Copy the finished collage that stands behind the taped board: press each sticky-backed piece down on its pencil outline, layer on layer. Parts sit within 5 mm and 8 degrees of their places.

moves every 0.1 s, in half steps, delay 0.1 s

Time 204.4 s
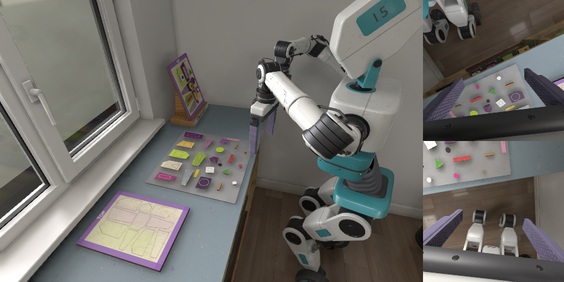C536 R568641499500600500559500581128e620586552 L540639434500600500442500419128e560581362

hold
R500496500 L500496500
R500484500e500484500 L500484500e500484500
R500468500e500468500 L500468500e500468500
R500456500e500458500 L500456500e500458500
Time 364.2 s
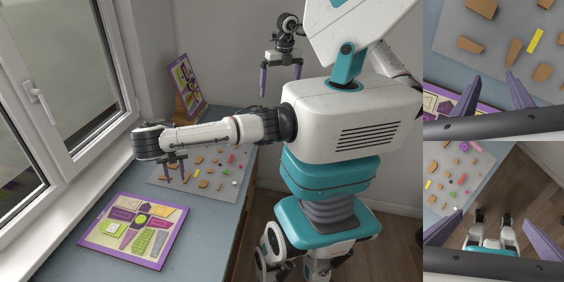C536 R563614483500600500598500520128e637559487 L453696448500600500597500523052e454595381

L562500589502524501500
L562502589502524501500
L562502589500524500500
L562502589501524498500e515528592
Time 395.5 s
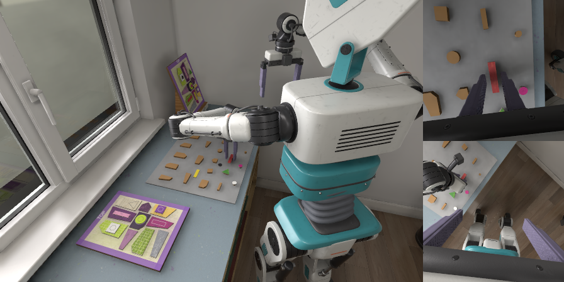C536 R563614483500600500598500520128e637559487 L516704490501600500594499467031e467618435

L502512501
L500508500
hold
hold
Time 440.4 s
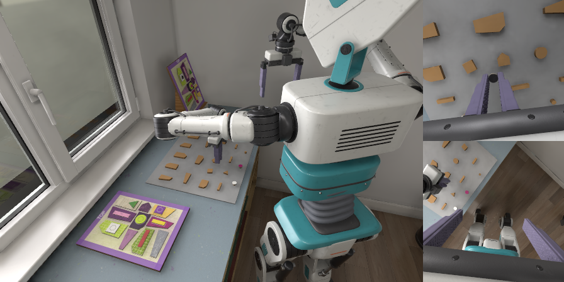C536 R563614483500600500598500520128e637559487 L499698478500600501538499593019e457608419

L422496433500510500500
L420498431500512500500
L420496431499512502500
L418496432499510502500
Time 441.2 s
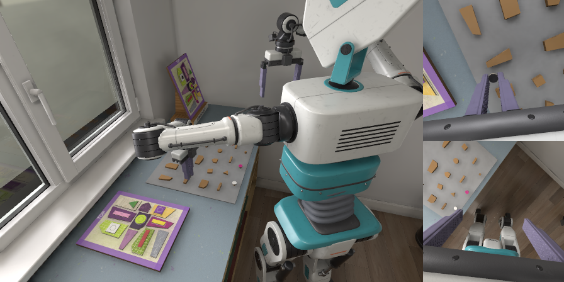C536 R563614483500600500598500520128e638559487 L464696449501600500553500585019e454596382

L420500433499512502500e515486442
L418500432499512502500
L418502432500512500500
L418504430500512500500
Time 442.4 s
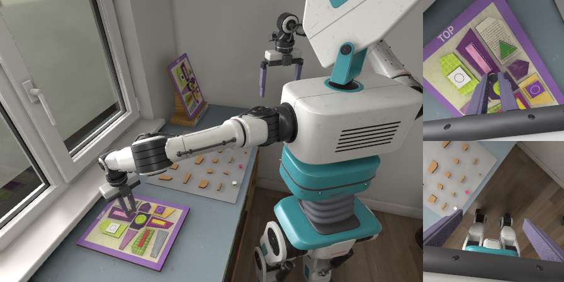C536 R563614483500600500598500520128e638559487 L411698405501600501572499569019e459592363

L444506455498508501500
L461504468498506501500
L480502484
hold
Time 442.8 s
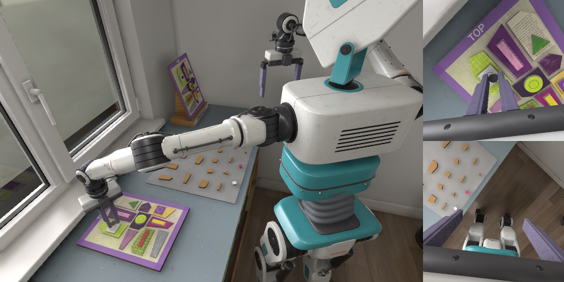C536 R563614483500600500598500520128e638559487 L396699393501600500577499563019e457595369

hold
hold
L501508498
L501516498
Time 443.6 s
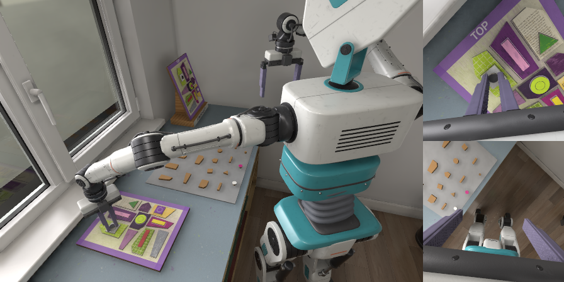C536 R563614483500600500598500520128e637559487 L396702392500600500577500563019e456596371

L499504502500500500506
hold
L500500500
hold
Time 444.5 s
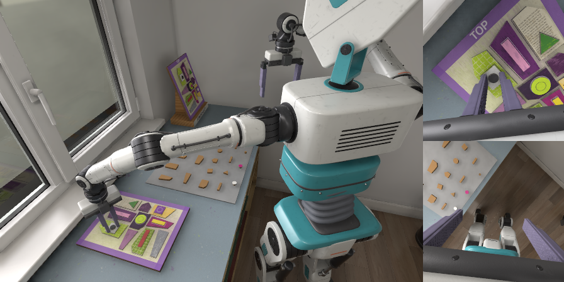C536 R563614483500600500598500520128e637559487 L396703392500600500577500563025e456596371

L499486502
L499494502
hold
hold
L500500500502500501475
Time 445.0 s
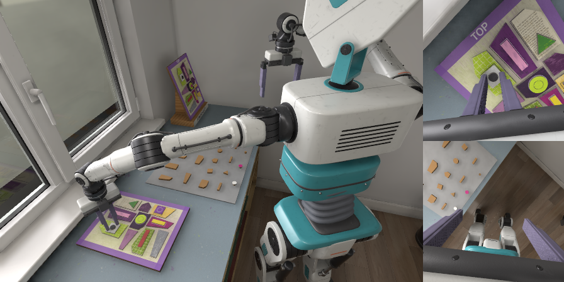C536 R563614483500600500598500520128e637559487 L396700392500600500577500563025e457595370

hold
hold
hold
hold
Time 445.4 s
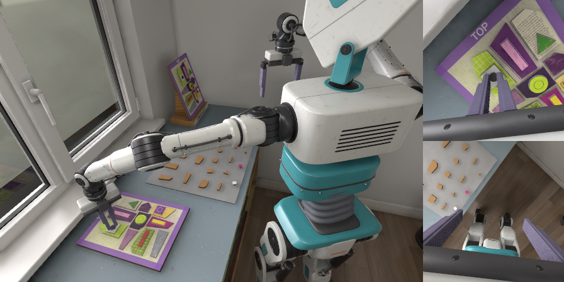C536 R563614483500600500598500520128e637559487 L396700392500600501577500563004e457595370

hold
L500502500
L500508500
L500514500
L500518500
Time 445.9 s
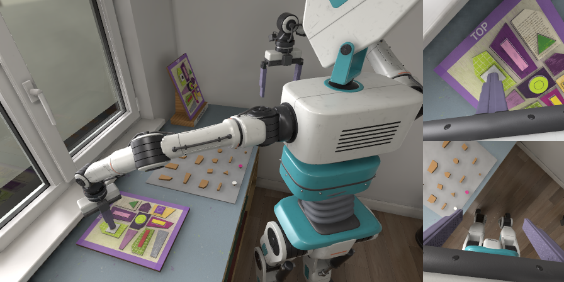C536 R563614483500600500598500520128e637559487 L396701392500600501577499563000e456595370

L500516500
L500516500498502499500
hold
hold
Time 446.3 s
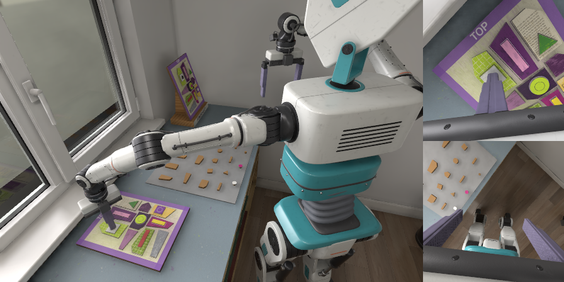C536 R564614483499600500598500520128e638559487 L396702392500600500577500563000e456596372

hold
L500502500
L501488502500500500536
L513478512
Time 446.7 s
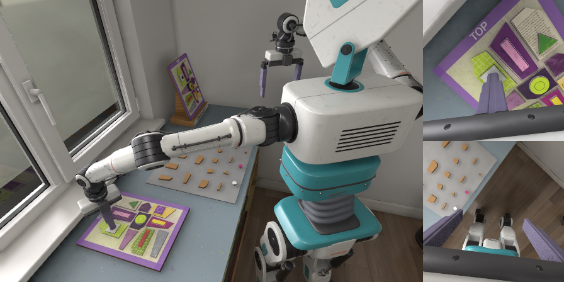C536 R563614483500600500598500520128e638559487 L396702392500600500578500563000e456595371

L531472524e512488466
L550478544e515490463
L566488559
L577494564
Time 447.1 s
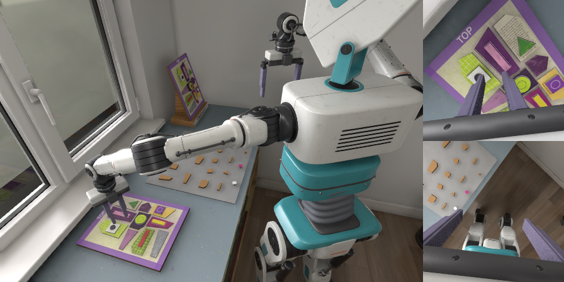C536 R563614483500600500598500520128e637559487 L404697400500600500577500563036e459593364

L582496561
L585496560
L587496559
L588498557e500502500
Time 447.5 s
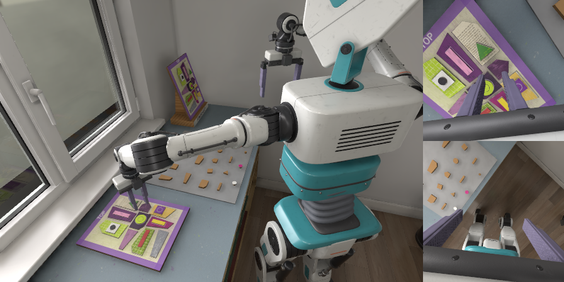C536 R563614483500600500598500520128e637559487 L423696413499600500578501563036e460590361

L588498555
L591498552
L592500548
L593502546
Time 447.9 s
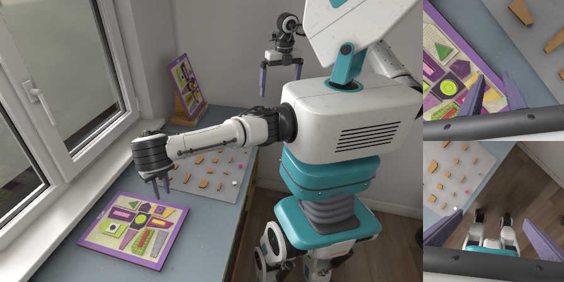C536 R563614483500600500598500520128e637559487 L443695425499600500578500563036e460590362

L593502544
L596502541
L598502537
L599502533
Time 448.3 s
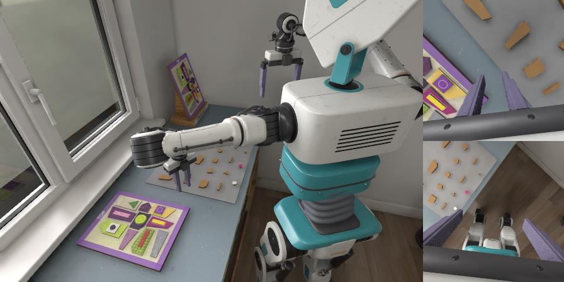C536 R563614483500600500598500520128e637559487 L464696435499600500578500563036e457591368

L599504533
L600506529
L601506525
L600504523
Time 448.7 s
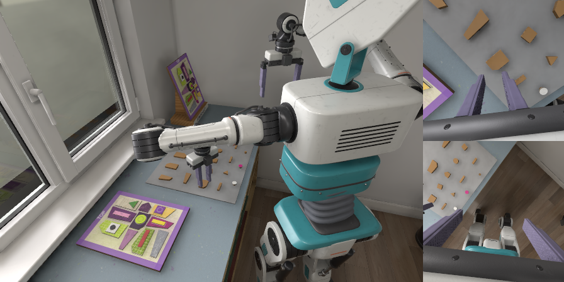C536 R563614483500600500598500520128e637559487 L486697442500600500578500563036e454596380

L600504521e496532586
L597506518
L588506513
L569506508
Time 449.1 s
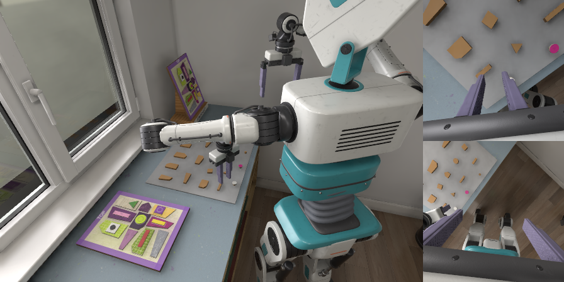C536 R563614483500600500598500520128e637559487 L506697446500600500578500563036e453604399

L548504506
L524502503
L506500500
L500500500
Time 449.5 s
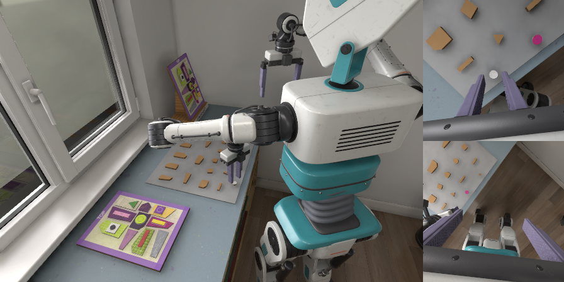C536 R563614483500600500598500520128e637559487 L517698447500600500577500563036e455609410

hold
L500502500
L500512500
L499524502
L500526500
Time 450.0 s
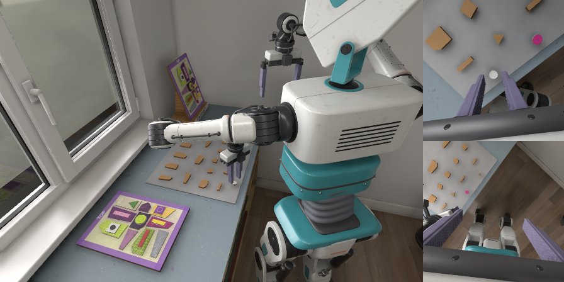C536 R563614483500600500598500520128e638559487 L517699447500600500577500563036e455610410

L500522500
L500514500
L500508500
hold
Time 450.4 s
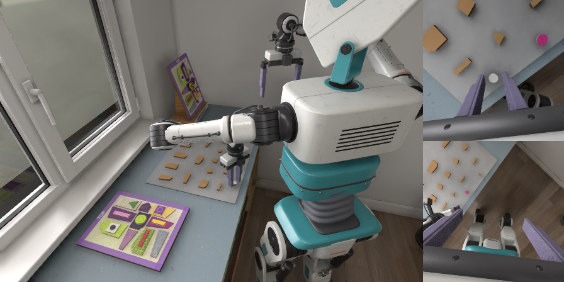C536 R563614483500600500598500520128e638559487 L517704447500600500577500563036e456612411

hold
L500500500500500500479
hold
hold
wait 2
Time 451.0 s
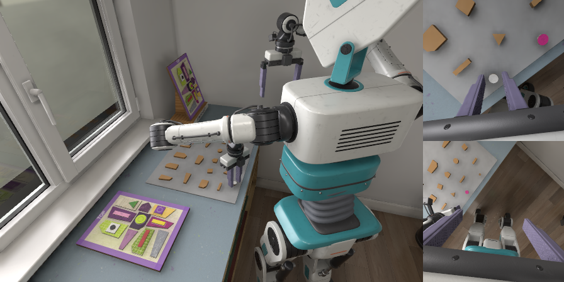C536 R563614483500600500598500520128e638559487 L517705447500600500577500563026e456612411

hold
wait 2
L500482500
L498466501
L483464501500504500500
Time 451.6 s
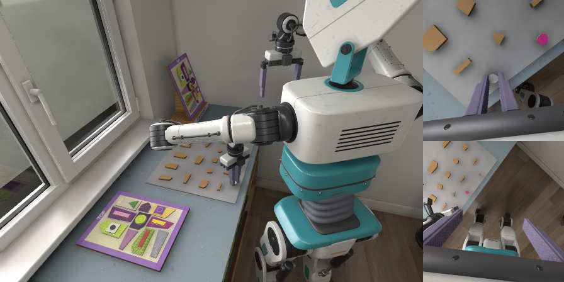C536 R563614483500600500598500520128e638559487 L517703447500600500577500563019e456611411

L463468500500508500500
L436468498500512500500
L412470495500516500500
L400474492500516500500
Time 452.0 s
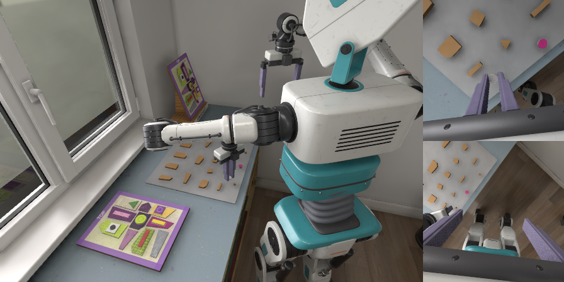C536 R563614483500600500598500520128e638559487 L509695447500600501581500559019e453605401

L396476486500516500500
L396482478499518502500
L396488470499518502500e514474423
L399494462499518502500e517482428
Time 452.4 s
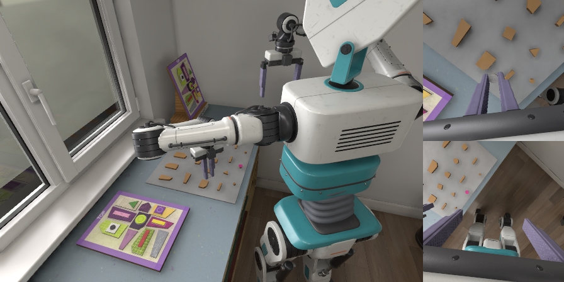C536 R563614483500600500598500520128e638559487 L486690444501600501588499548019e454596381

L402500457500518500500e522484433
L404508449500520500500e521484442
L408514444499520502500
L414518437499518502500
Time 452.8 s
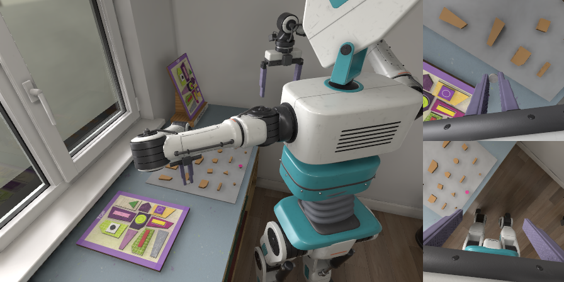C536 R563614483500600500598500520128e638559487 L464690434501600500594499535019e458592365

L420522433499518502500
L426524433499518502500
L436524435500516500500
L453520447500512500500e512498481
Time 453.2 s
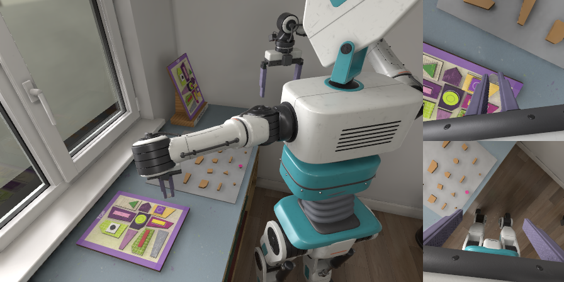C536 R563614483500600500598500520128e638559487 L445695420500600500597500522019e462588358

L469514462499508502500
L484506483
hold
hold
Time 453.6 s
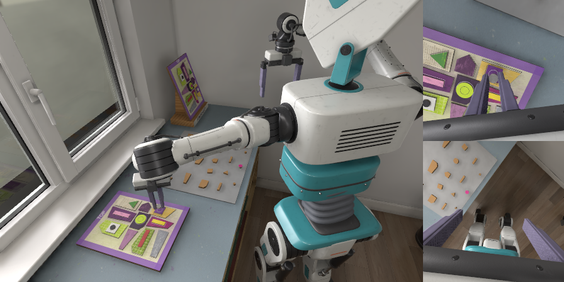C536 R563614483500600500598500520128e637559487 L438698411500600501599500516019e464588355

L500512500
L500524500
L500524500
L500516500
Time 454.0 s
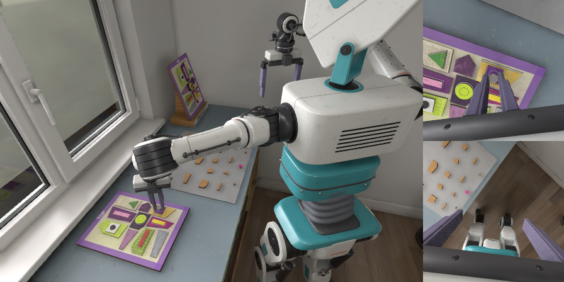C536 R563614483500600500598500520128e637559487 L438701411500600500599500516019e463588356

L500508500
L499504502500500500510
L499502502500500500506
hold
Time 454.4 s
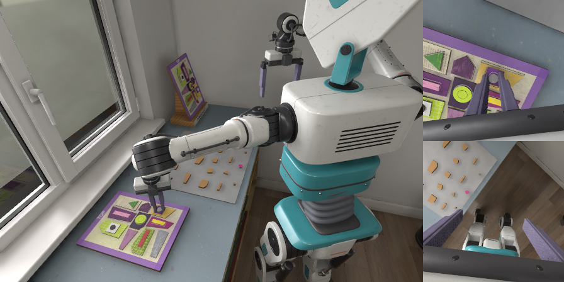C536 R563614483500600500598500520128e637559487 L438703411500600500599500516019e462589357

hold
L500500500
hold
hold
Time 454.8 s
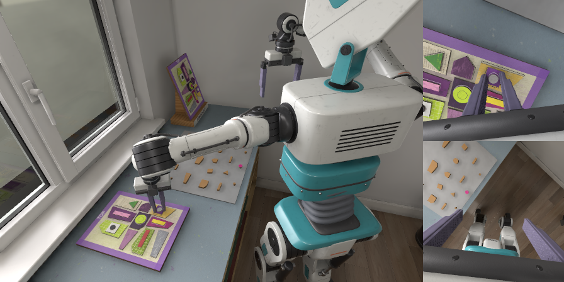C536 R563614483500600500598500520128e637559487 L438703411500600500599500516025e462589358

hold
L500490500
L500482500
L502488501
L501496502
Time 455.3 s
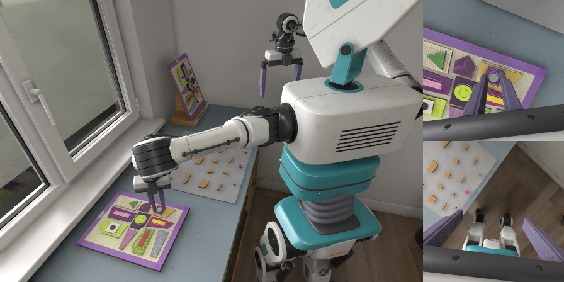C536 R563614483500600500598500520128e637559487 L438701411500600500599500516025e463588357

hold
hold
L500500500500500500475
hold
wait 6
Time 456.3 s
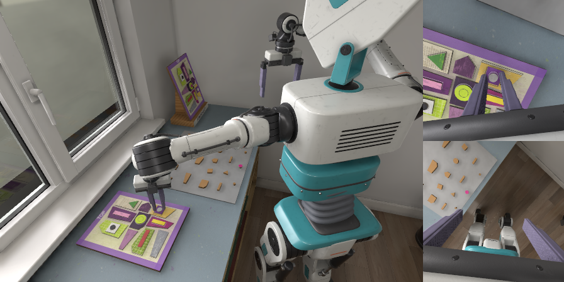C536 R563614483500600500598500520128e637559487 L438700412500600500599500516025e463588356

hold
hold
hold
L500506500
L500512500
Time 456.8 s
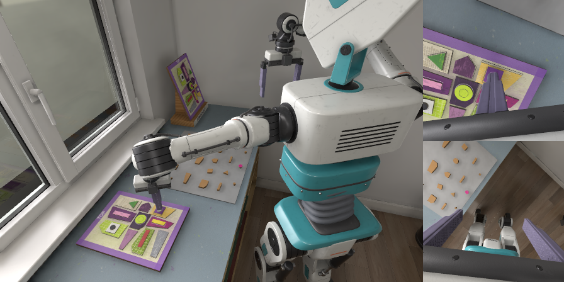C536 R563614483500600500598500520128e637559487 L438701412500600500599500516000e463588356

L500516500
L500516500
L500516500
hold
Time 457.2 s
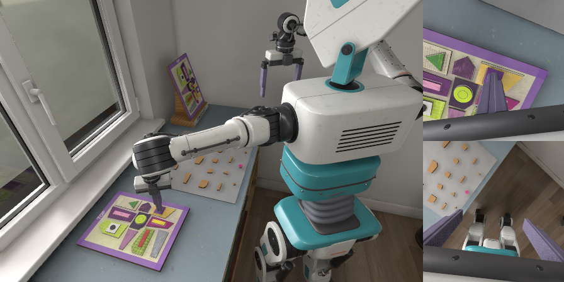C536 R564614483500600500598500520128e637559487 L438702412499600500599501516000e462588358

hold
L500502500
L502488501501500498536
L514476510e508498486
L531472522e504502493
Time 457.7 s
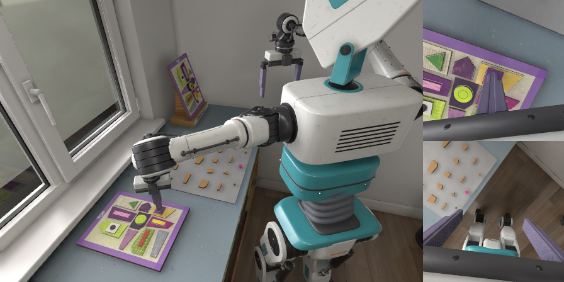C536 R563614483500600500598500520128e638559487 L438702412500600500599500516000e463588357

L551480538e497502503
L569488549e491506518
L579492556
L583494558
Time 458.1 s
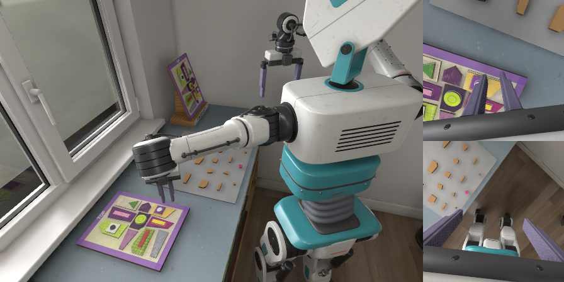C536 R563614483500600500598500520128e637559487 L449697420500600500599500516036e462589358

L583496560
L583498560
L583498560
L583498560
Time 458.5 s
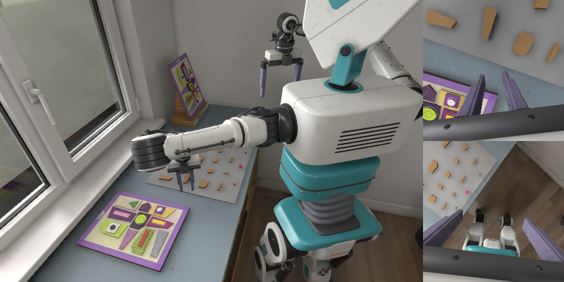C536 R563614483500600500598500520128e637560487 L467696433500600500599500516036e458592367

L583500558
L583502560
L583502560e490528599
L583502560e497524603
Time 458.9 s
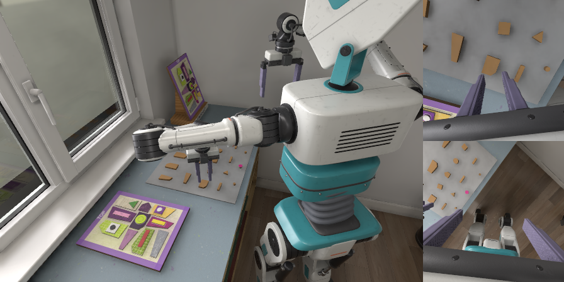C536 R563614483500600500598500520128e637560487 L486695446500600500599500516036e453599385

L581504559e507524606
L581506557
L583506560
L581506559
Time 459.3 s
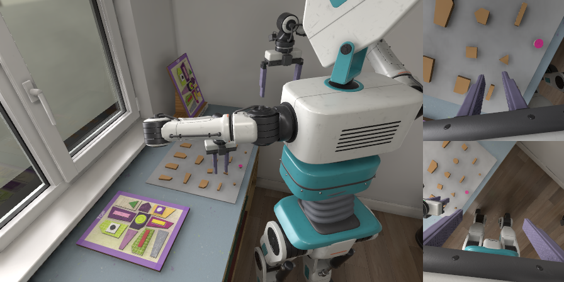C536 R563614483500600500598500520128e637559487 L504696459500600500599500516036e454605409

L577506556
L573506550
L557506540e535512564
L538504528
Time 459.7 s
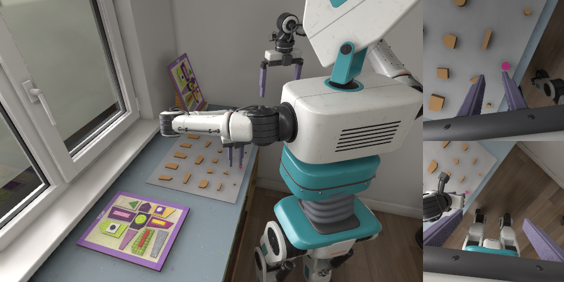C536 R563614483500600500598500520128e637559487 L522698472500600500599500516036e463611430

L519500514
hold
L500500500
hold
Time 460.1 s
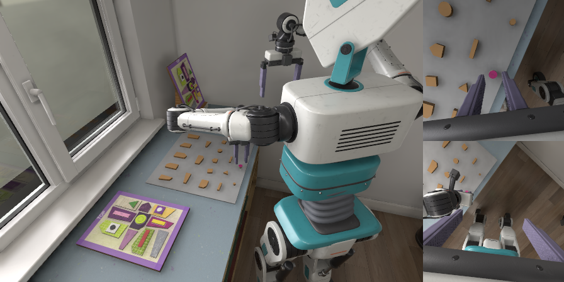C536 R563614483500600500598500520128e637559487 L527698475500600500599500516036e466612436

L500502500
L500512500
L499524502
L499528502
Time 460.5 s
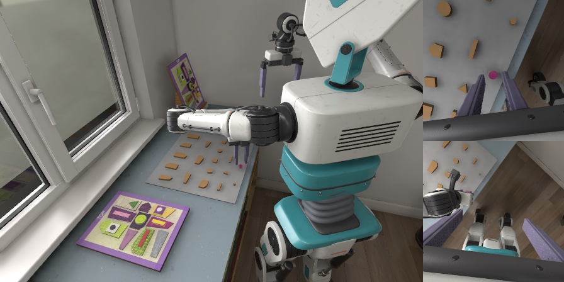C536 R563614483500600500598500520128e637559487 L527700475500600500599500516036e466612436

L498524499
L500514500
L500508500
hold
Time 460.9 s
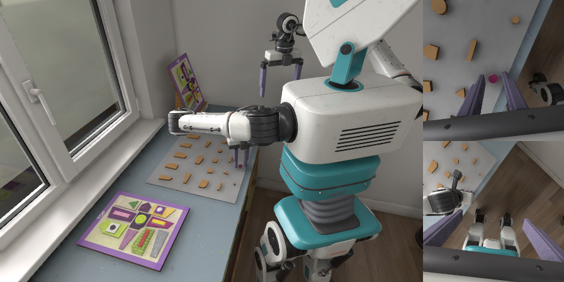C536 R563614483500600500598500520128e637559487 L527704476500600500599500516036e467614436

hold
L500498500500500500479
hold
L500500500
hold
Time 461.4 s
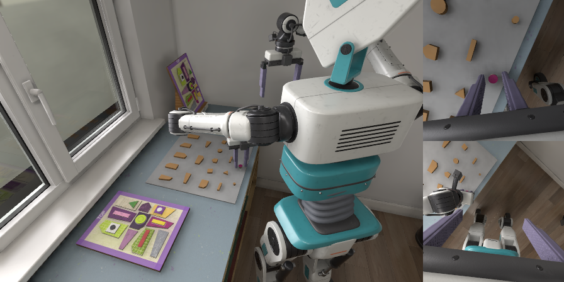C536 R563614483500600500598500520128e637559487 L527704475500600500599500516030e467615436

hold
hold
L500484500
L497468497
L484466489500504500500
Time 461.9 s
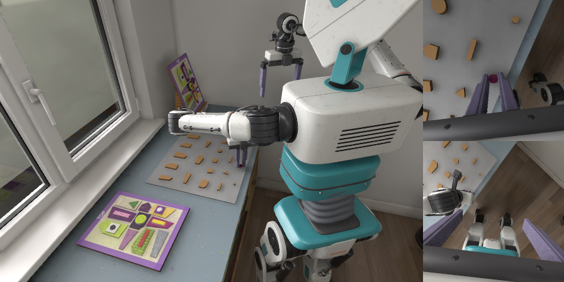C536 R563614483500600500598500520128e637559487 L527703475500600500599500516019e467614436

L467472478498506499500
L443482460498508499500
L424488447500512500500
L415492440500512500500
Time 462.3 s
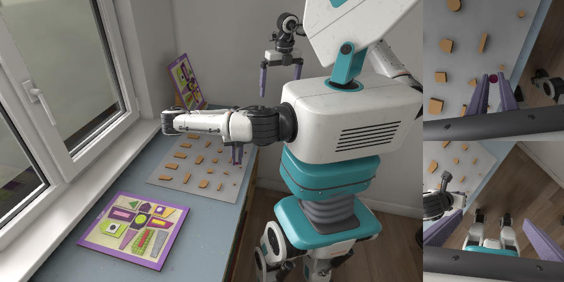C536 R563614483500600500598500520128e638559487 L519697470500600500599500512019e461610427

L412496437499512502500
L410498436499512502500
L410496436498512499500
L410496436498514499500
